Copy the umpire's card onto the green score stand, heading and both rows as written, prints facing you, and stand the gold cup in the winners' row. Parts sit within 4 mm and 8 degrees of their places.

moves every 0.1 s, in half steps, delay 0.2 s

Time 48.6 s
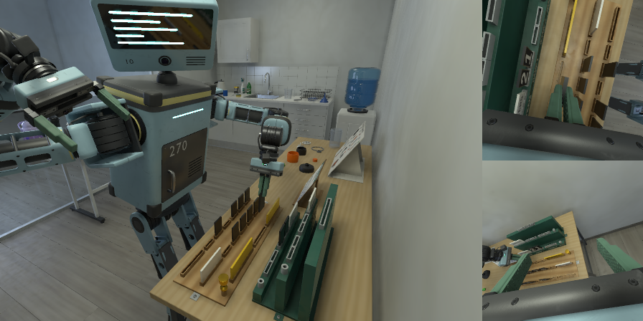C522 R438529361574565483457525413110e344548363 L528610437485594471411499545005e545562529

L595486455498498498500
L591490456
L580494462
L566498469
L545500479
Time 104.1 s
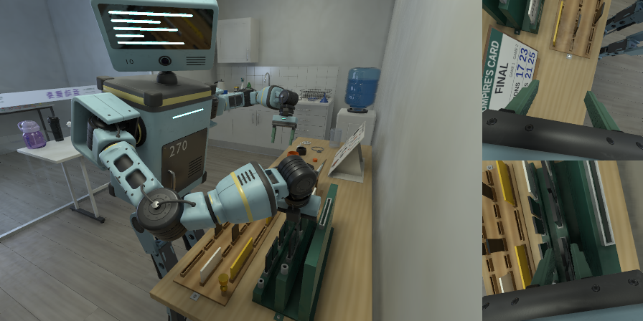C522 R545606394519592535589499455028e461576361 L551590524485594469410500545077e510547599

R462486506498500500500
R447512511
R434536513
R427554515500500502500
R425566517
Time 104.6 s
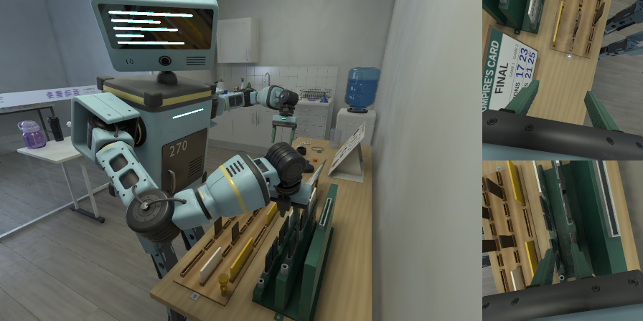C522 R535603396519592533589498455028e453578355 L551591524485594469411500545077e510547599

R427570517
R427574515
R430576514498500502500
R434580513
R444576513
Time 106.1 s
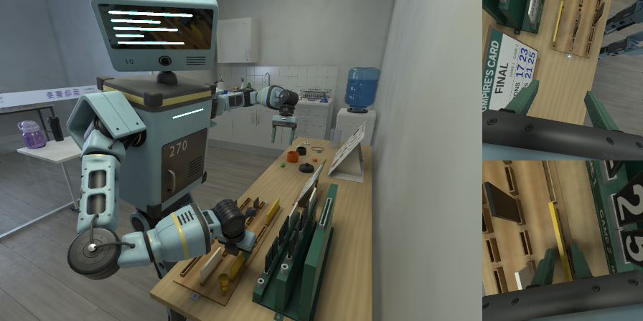C522 R505645402518593532589499454028e425596352 L551590524485594469410500545077e510547599

hold
hold
hold
hold
hold
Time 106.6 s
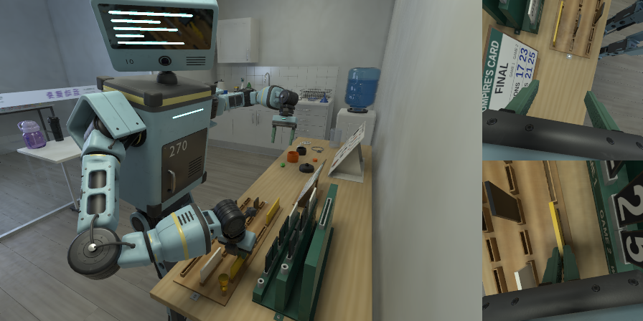C522 R505645402518593532589499455005e425596352 L551591524485594469411500545077e510547599

R500494500
R500486500
R500474500
R500466500
R504454501
R512440502
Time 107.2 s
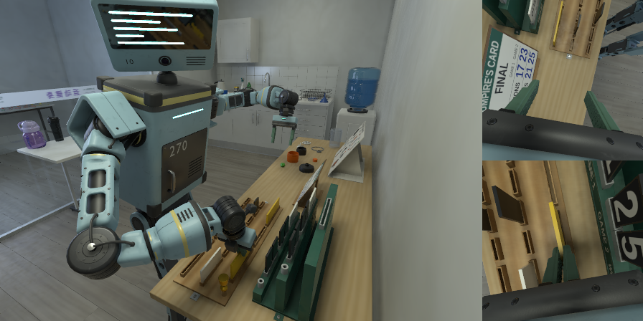C522 R505640402518593532589499455005e425594351 L551590524485594469411500545077e510547599

R525426505
R541416511
R556416514500502500500
R568418516
R574422518
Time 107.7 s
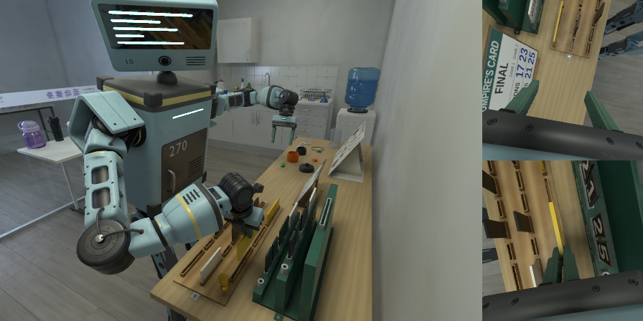C522 R513620404518593532589499455005e437588351 L551590524485594469410500545077e510547599

R576428520
R580430519
R583434515
R588440510e576456547
R593446505
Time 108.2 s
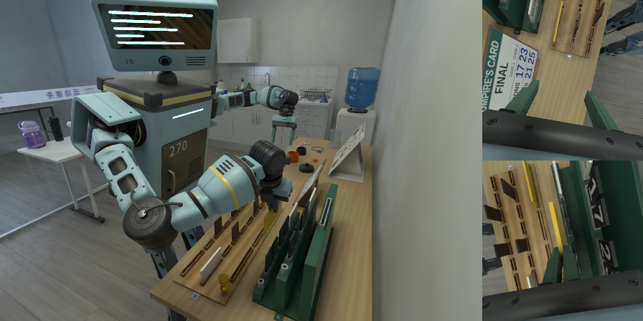C522 R533601409517593532589499455005e459578360 L551591524485594469411500545077e510547599

R593454497
R592466489
R588478482
R578490478
R564496477
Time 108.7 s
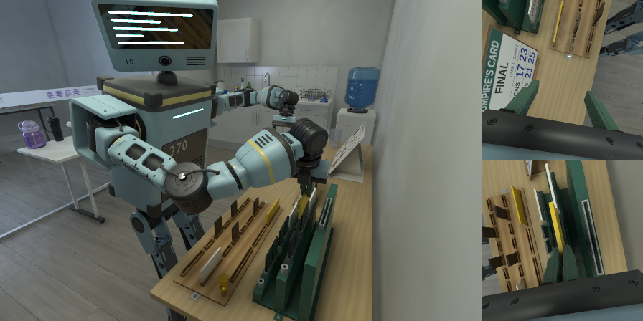C522 R558589408517593532589499455005e477563374 L551591524485594469411500545077e510547599

R543502482
R525502487
R510504492500500500500
hold
hold
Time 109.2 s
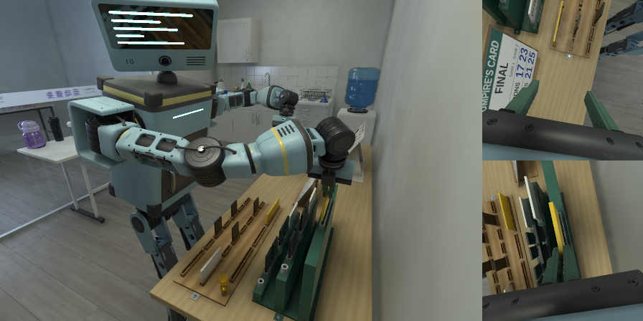C522 R568589404518593532589499454005e483555384 L551591524485594469411500545077e510547599

hold
R500502498
R500506498500500498500
R500510498
R498512498
R500510500
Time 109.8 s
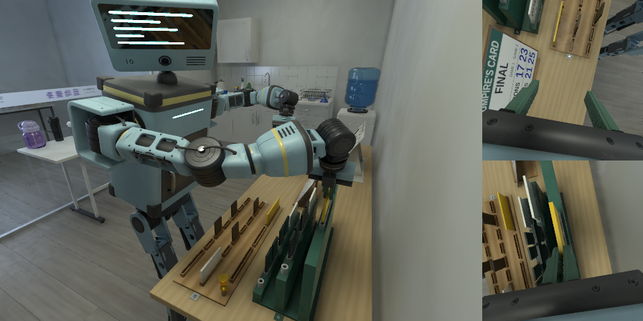C522 R569590403519593532589498454005e483556384 L551591524485594469410500545077e510547599

R500510500
R500512500
R500514500
R500512500
R500510500
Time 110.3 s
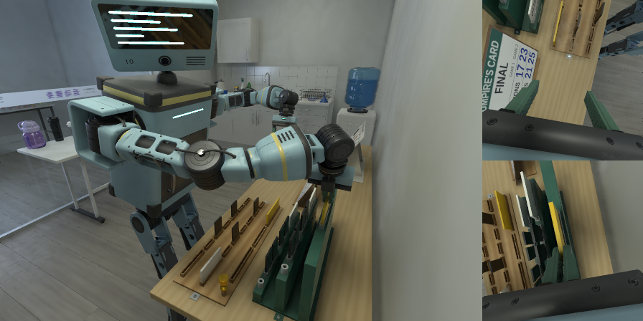C522 R568594403519593532589498455005e482557383 L551591524485594469410500545077e510547599

R500510500
hold
hold
R500504500500500500523
hold
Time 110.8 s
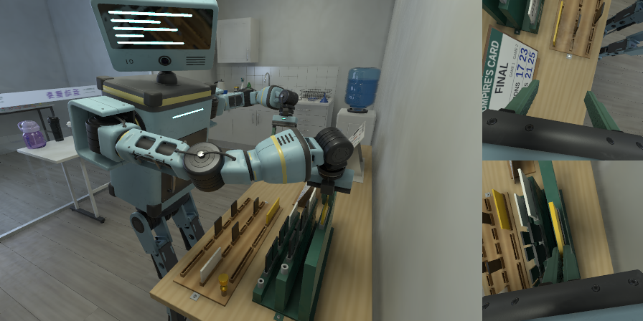C522 R568595403519593532589498455005e482558383 L551591524485594469410500545077e510547599

hold
hold
hold
R500494500
R500484500
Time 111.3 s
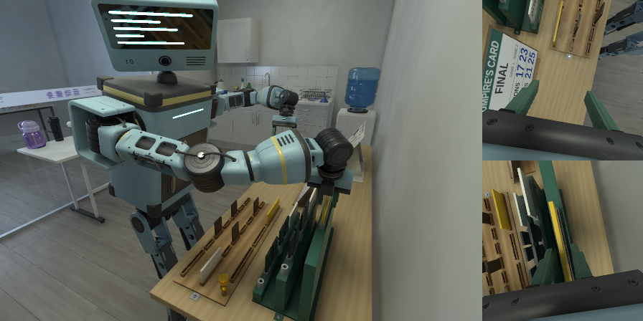C522 R568595404519593532589498455028e482559383 L551590524485594469411500545077e510547599

R500474500
R500468500500500500523
R495460497500502500500
R487452495500506500500
R470460488500510500500 L500500500
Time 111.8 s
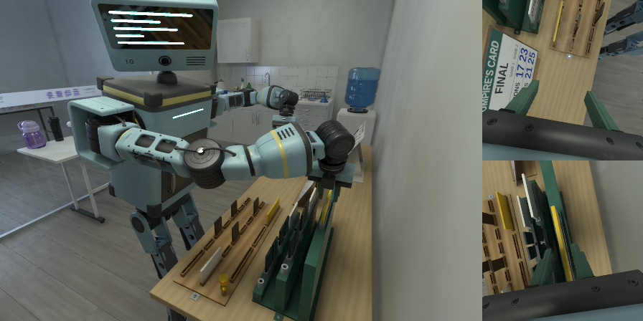C522 R568588403519593532589498454045e482555383 L551591524485594469410500545077e510547599

R449480479500514500500
R428508471500518500500e442556425
R413528467500518502500
R407542466500518502500
R409552469502518500500
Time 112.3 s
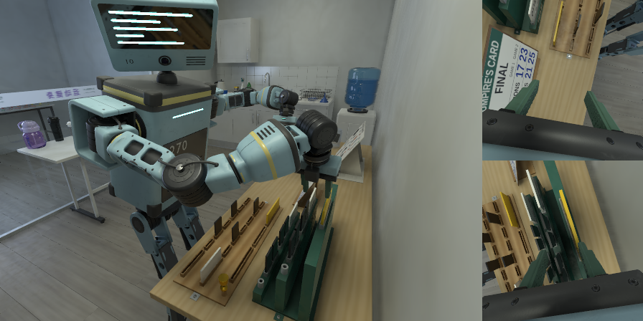C522 R553586398523593529582498443051e470564366 L551590524485594469410501545077e510547599

R410558469502518500500
R410560469500518502500
R412560469500516502500
R416562470502516500500
R417566468502518500500
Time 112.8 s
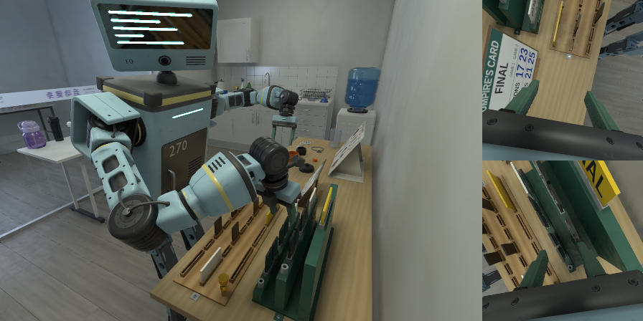C522 R529601389527593525571498430051e446578351 L551590524485594469410500545077e510547599

R417566468500518502500
R416566470500518502500
R418568471500518502500
R420570471500516500500
R422572471500516500500
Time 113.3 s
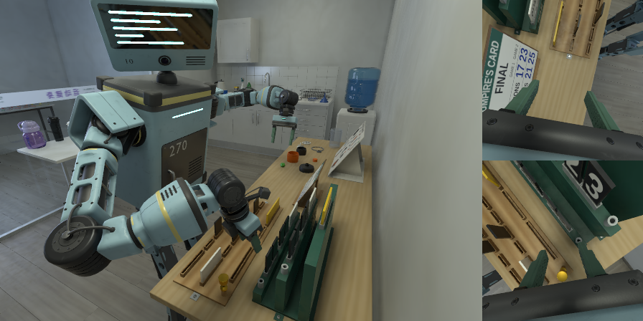C522 R507619381530593520558499419051e419584343 L551590524485594469410500545077e510547599

R435570476500516502500
R452566484500512502500
R471556490500506500500
R489546496
R498534498
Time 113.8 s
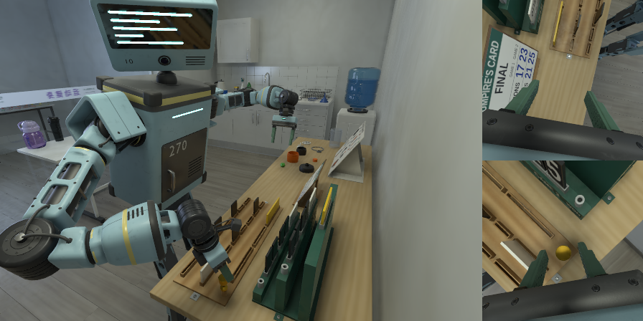C522 R492636375532593517549499413051e400583343 L551591524485594469410500545077e510547599

R500526500
R500514500
hold
hold
R500500500500502500460
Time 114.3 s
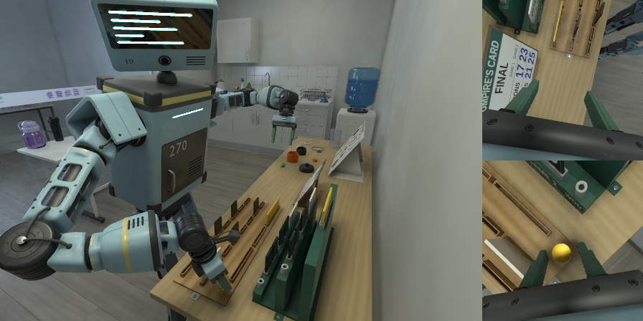C522 R492642375533593517549499413051e400585344 L551590524485594469410500545077e510547599

R500500500500502500460
R500500500500500500460
R500500500500498500465
hold
hold
R500498500
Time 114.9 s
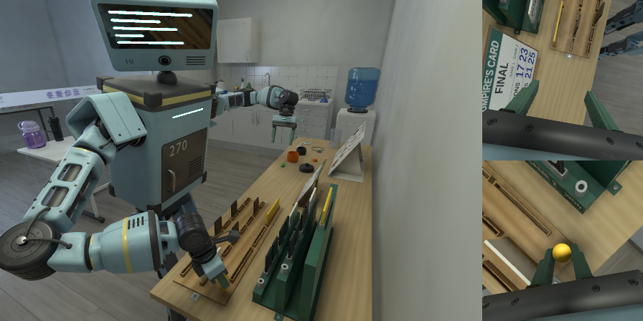C522 R491642375533593517548499413028e400585344 L551591524485594469411500545077e510547599

R500490500
R500478500
R500462500
R504450501
R516444501
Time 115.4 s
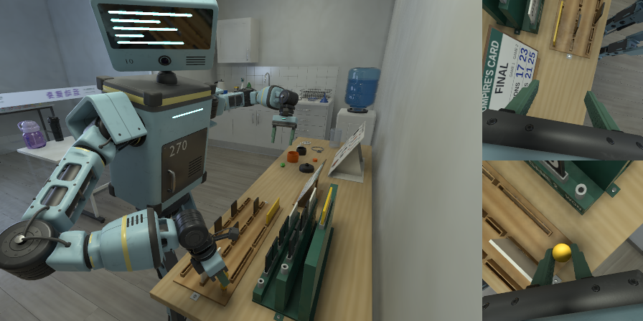C522 R491638375533593517548499413028e400584343 L551591524485594469411500545077e510547599

R534448505
R565462510
R592480509500502500500
R595494504
R584502497
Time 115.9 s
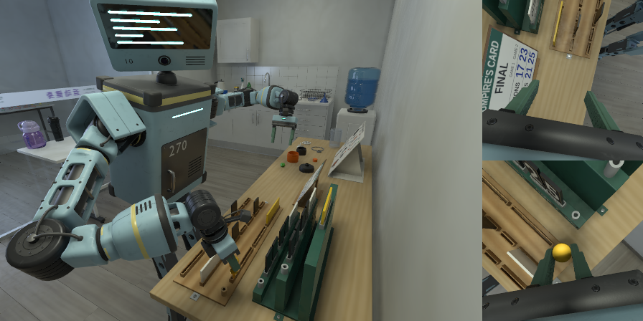C522 R504626377532593517548499412028e413586344 L551590524485594469410500545077e510547599

R559504492
R533504490
R514502493
hold
hold
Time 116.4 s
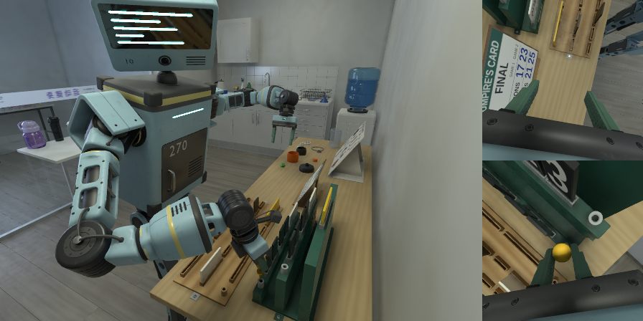C522 R518627375533593517548499412028e426588347 L551590524485594469411500545077e510547599

hold
R500502500
R498506502502500500500
R498510502
R498510500
R500510500
R500512500
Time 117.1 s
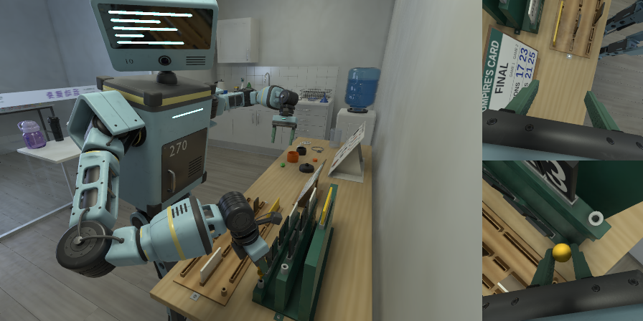C522 R518628375533593517548500412028e426589348 L551591524485594469410500545077e510547599

R500512500
R500512502
R500512502
R500512502
R500512502
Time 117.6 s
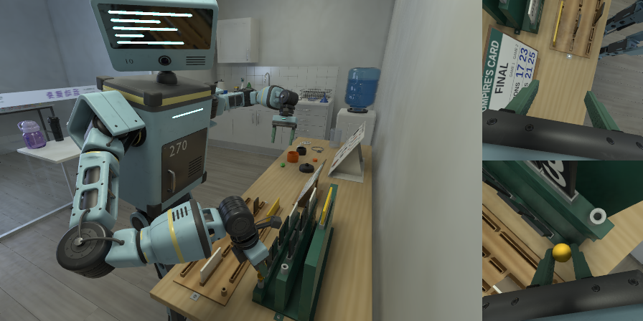C522 R518631375533593517548499412028e425590348 L551591524485594469410500545077e510547599

R500512502
R500510502
hold
hold
R500502502502500502521
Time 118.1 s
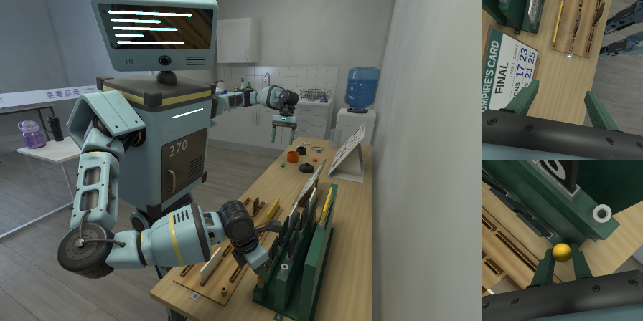C522 R518634375533593517548499412028e425590349 L551590524485594469410500545077e510547599

hold
R500500500500500500500
hold
R500494500
R500486500
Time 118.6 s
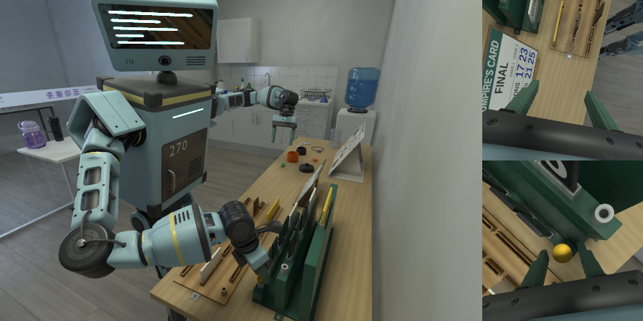C522 R518634375532593517548499412049e425591349 L551591524485594469411500545077e510547599

R500476498
R500468498
R498460500
R495446503
R488434508
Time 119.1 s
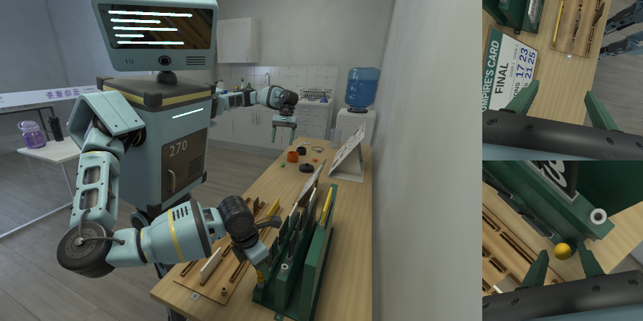C522 R518628375532593517548499412049e426588347 L551590524485594469411500545077e510547599

R475426513
R459430520500500500506
R441444528
R436462534500500500511
R440480530
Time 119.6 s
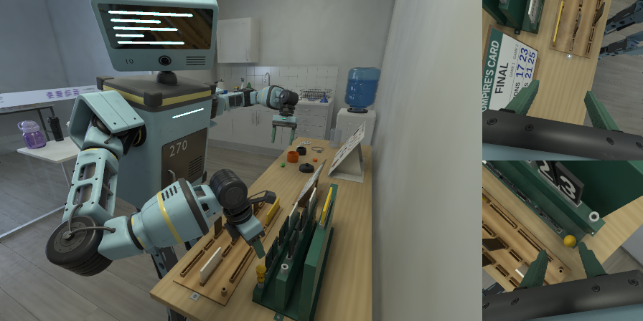C522 R511611379533593517548499412055e422582343 L551591524485594469410500545077e510547599

R454492525502500500511
R468496516
R482500508
R493500505
hold
